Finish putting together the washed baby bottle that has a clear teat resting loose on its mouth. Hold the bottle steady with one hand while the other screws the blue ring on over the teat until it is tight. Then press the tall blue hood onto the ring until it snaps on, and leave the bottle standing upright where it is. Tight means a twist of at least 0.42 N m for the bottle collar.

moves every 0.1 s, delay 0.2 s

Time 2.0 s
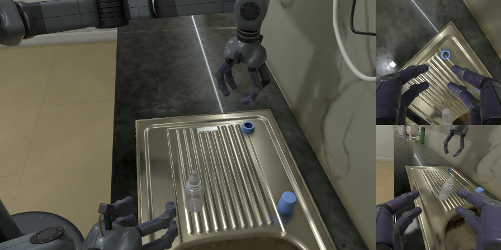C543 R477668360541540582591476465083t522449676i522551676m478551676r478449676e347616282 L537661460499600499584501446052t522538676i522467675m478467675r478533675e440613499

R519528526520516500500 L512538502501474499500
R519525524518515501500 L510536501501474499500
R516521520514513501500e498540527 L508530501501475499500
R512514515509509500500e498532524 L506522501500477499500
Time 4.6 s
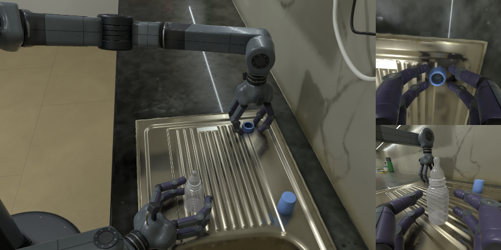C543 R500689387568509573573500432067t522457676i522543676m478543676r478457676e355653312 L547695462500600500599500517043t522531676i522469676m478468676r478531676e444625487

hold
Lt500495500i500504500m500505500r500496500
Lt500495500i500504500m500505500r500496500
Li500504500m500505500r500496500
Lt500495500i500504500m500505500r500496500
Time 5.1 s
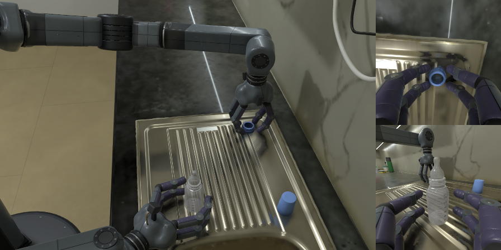C543 R500689387568509573573500432067t522457676i522543676m478543676r478457676e355653312 L547695462500600500599500517035t522527676i522472676m478473676r478528676e444625487

Lt500495500i500504500m500505500r500496500
Li500504500m500505500r500496500
Lt500499500i500504500m500501500r500496500
Lt500501500i500504500m500499500r500496500
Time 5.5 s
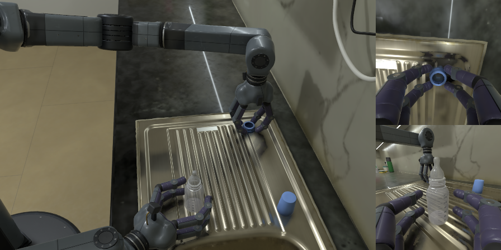C543 R500689387568509573573500432067t522457676i522543676m478543676r478457676e355653312 L547695462500600500599500517024t522521676i522477676m478479676r478523676e444625487

Li500505500r500496500
Li500499500r500496500
Lt500497499i500503498m500505498r500498499
Lt500494498i500508497m500510497r500493497
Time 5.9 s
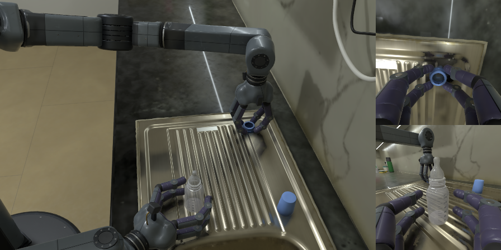C543 R500689387568509573573500432067t522457676i522543676m478543676r478457676e355653311 L547695462500600500599500517021t522521676i522481676m478479676r478519676e444625487

Lt500491497i500513496m500514496r500489496
Lt500495499i500508498m500508498r500493498
Lt500495499r500492498
Lm500505498r500493498
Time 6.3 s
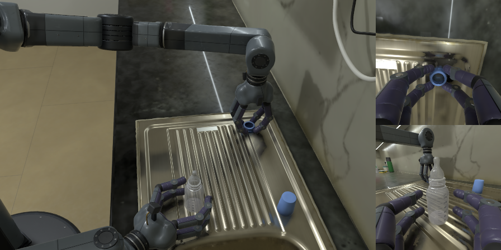C543 R500689387568509573573500432067t522457676i522543676m478543676r478457676e355653311 L547695462500600500599500517017t522518675i522483675m478483675r478518675e444625487

Lt500495498i500508497m500507497r500491497
Lt500494497i500509496m500508497r500490496
Rt500502500i500498500m500498500r500502500 Lt500493497i500511496m500510496r500489496
R499501500t500505500i500495500m500495500r500505500 L499496499500496500500t500496498i500507497m500506498r500493497
R499501499 L498490498500491500500t499497499i500506498
Rt500505500i500495500m500495500r500505500 L496479495500485500500i500506498m500504499
R499500499t500505500i500495500m500495500r500505500 L494468489500480500500t499496499i500507497m500506498r500492497
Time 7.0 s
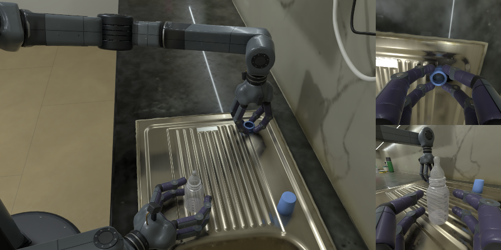C543 R500689387568509573573500432061t522460676i522541676m478541676r478460676e355653311 L547694462500600500598500521015t523517675i522483675m478484675r478517675e444625487

Rt500505500i500495500m500495500r500505500 L489462482500477500500i500509497m500507498r500491497
Rt500505500i500495500m500495500r500505500 L484461474500477500500t500494498i500510496m500509497r500490496
R500500500t500505500i500495500m500495500r500505500 L479466467500477501500
Rt500505500i500495500m500495500r500505500 L477473462500477501500m500508497
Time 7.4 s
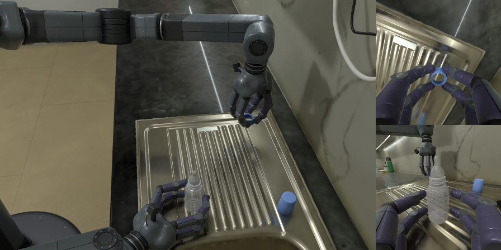C543 R500689386568509573573500432051t522465676i522536676m478536676r478465676e355653311 L544682457501600500589500547015t522517675i522483675m478483675r478517675e443622491

Rt500503499i500494499m500494499r500505499 L475478459500478501500t500498499i500505498m500503499r500494498
Rt500515495i500476492m500476492r500523493 L474480458499478501500
Rt500527489i500460483m500461483r500539483 L474481458499477501500e503507492
Rt500532487i500455479m500455479r500545479 L474482457499477501500e505510487
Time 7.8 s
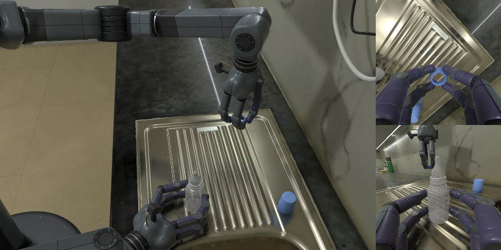C543 R500689387568509573573500432045t522468676i522533676m478533676r478468676e355653312 L533668439501600501564499577015t523517675i522483675m478483675r478517675e443621492

L474482457500477501500e505507487
R500501499 L474482457500477501500e507496489
L474484457499478501500e508492490
L473487457499478501500e508494488
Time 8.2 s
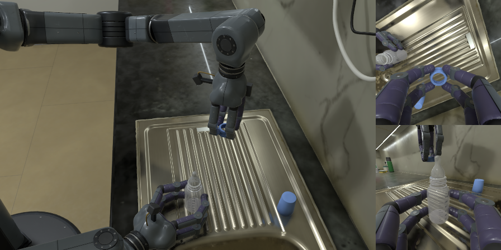C543 R500689387568509573573500432042t522470675i522531675m478531675r478469675e355653312 L521660420501600501532499595015t523517675i522483675m478483675r478517675e444624488

R500501500 L473493456500477501500e508499484
L474498455500477500500
L477502461499481500500
L481503470499486501500
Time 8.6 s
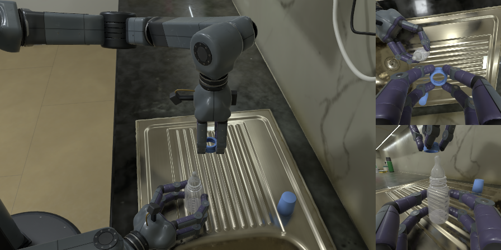C543 R500689387568509573573500432042t522470675i522531675m478531675r478469675e355653312 L509655401500600501497499600015t523517675i522483675m478483675r478517675e448621482

L487503480499493501500
R500502500 L493502488
L497501494
L499500498
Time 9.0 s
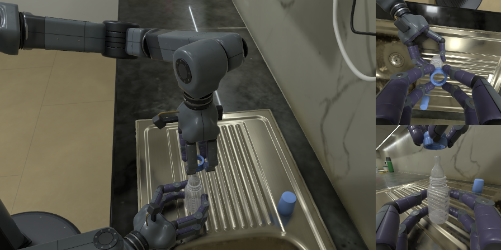C543 R500689387568509573573500432042t522470675i522531675m478531675r478469675e355653312 L502657389500600500480500598015t523517675i522483675m478483675r478517675e450625475

hold
hold
L501502499
L501504498
L500508498
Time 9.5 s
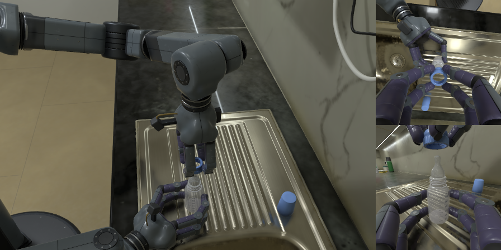C543 R500689387568509573573500432042t522470675i522531675m478531675r478469675e355653312 L501657388500600500480500598015t523517675i522483675m478483675r478517675e450625474

L500511498
L500514499
L500516500
L500516500
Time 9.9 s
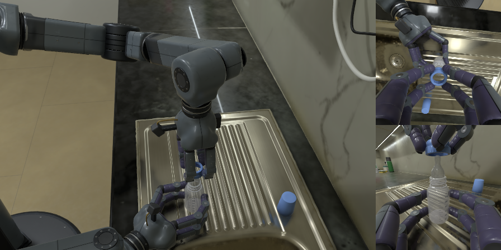C543 R500689387568509573573500432042t522470675i522531675m478531675r478469675e355653312 L501661387500600500480500598015t523517675i522483675m478483675r478517675e450626474

L500513500
L500511500
L501509500
L501508500
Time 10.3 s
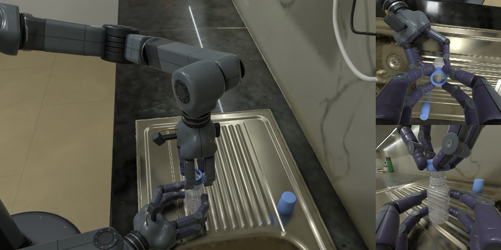C543 R500689387568509573573500432042t522470675i522531675m478531675r478469675e355653312 L501667387500600500480500598015t523517675i522483675m478483675r478517675e449628475

L500507500
L500506500
L500505500
L500506500500499500500t499498500m501504499r501494498
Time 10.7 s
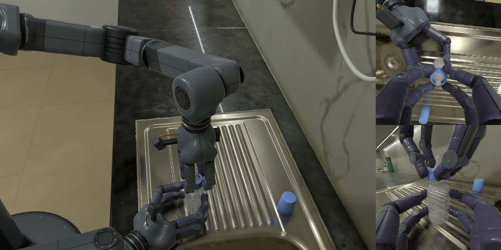C543 R500689387568509573573500432042t522470675i522531675m478531675r478469675e355653312 L501670387500600500480500598015t523517675i522483675m478483675r478517675e449629475

L500507500t499498500i501507498m501506498r501493498
L500507500t499497499i501509497m501508497r501492497
L500506500t499497499i501510496m501509496r501492497
Lt499495498i501510496m501509496r501491496
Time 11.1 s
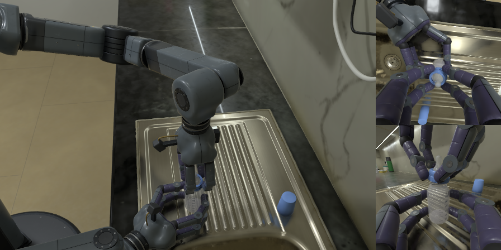C543 R500689387568509573573500432042t522470675i522531675m478531675r478469675e355653312 L501671387500600500480500598014t522516674i522483675m478483675r478516674e448629476

Li501509497m501508497r501490496
Lt500495498i501506498m501505499r501491497
hold
L500502499500504500500
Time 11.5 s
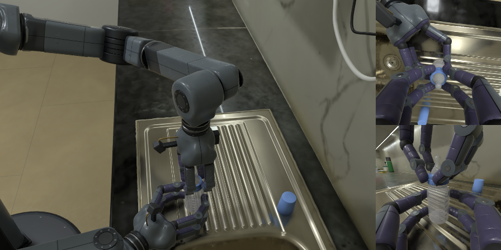C543 R500689386568509573573500432042t522470675i522531675m478531675r478469675e355653312 L501672387500600500480500598014t522517675i522485674m478485674r478516674e448630476

L500502499500523500500t499498499i501503499m501502499r501495498e504484505
L500502499501542500500e507469508
L501502500501549500500i501503499m501501500r501494498e505471508
L501502500500550500500
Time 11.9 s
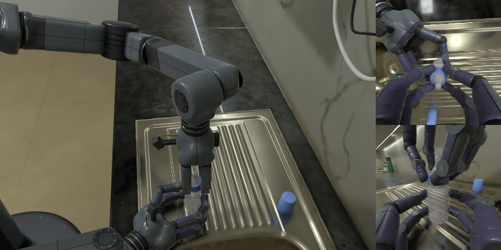C543 R500689386568509573573500432042t522470675i522531675m478531675r478469675e355653312 L501672387500600500504500600014t522518675i522484674m478485674r478517675e449627477

L501502500500550501500
R499502500500500500500 L501502500500550501500
L501502500500550500500
L500502500500549499500
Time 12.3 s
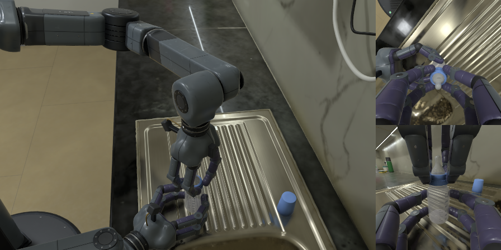C543 R500689386568509573573500432042t522470675i522531675m478531675r478469675e355653312 L501673387500600500565500576015t522518675i522484674m478484674r478517675e450619479

L500502500500549499500
L501502500500550500500
R500502500 L501502500500550500500
L501502499500550499500i501504499m501503499r501495498
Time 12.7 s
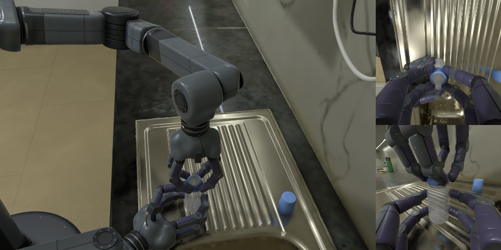C543 R500689386568509573573500432042t522470675i522531675m478531675r478469675e355653312 L501673387500600500600500501015t522518675i522483674m478484675r478517675e450618479

L500502499500550499500i501504499m501503499r501495498
L500502500500550500500i501504499m501503499r501495498
L501502500500550500500i501504499m501502499r501495498
L501502499500549499500
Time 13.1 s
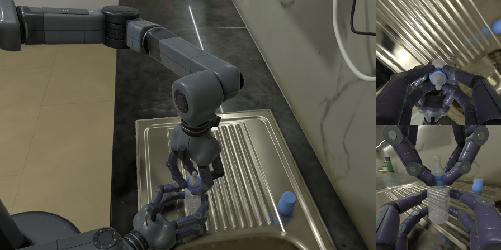C543 R500689386568509573573500432042t522470675i522531675m478531675r478469675e355653312 L501673387500600500573500432015t522518675i522484674m478484674r478517675e450617479

L500502499500549499500
L500502499500550500500
L501502499500550500500
L501502499500550500500e501495500
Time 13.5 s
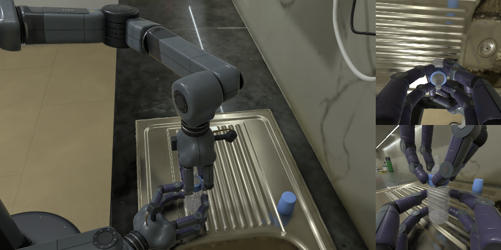C543 R500689386568509573573500432042t522470675i522531675m478531675r478469675e355653312 L501673387500600500506500400015t522518675i522483674m478484674r478516674e450617479

L500502499500550500500
L501502500500550500500i501504499m501503500r501495498
L501502500500550500500i500505499m500504499r500496499
L501502500500550500500
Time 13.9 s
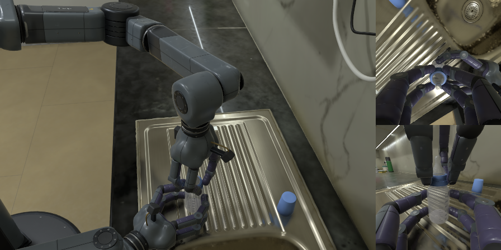C543 R500689386568509573573500432042t522470675i522531675m478531675r478469675e355653312 L501673387500600500435500424015t522517675i522483674m478484674r478516674e451615479

L500502499500549500500
L500502499500549501500
L501502499500550501500
L501503500500550500500
